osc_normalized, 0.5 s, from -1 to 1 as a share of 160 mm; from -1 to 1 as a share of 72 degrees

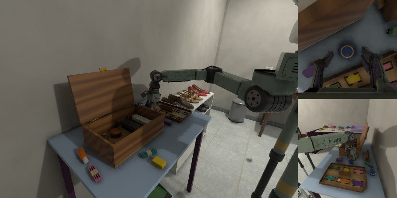R 772 39 36, 4 10 -99, 91 -42 0, 78. Base. Camera 263 700 456, 58 -73 -36, -77 -63 3

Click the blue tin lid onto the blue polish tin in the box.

[0.004, 0.009, -0.083, 0.000, 0.000, 0.000, 0.21, 0.000, 0.000, 0.000]
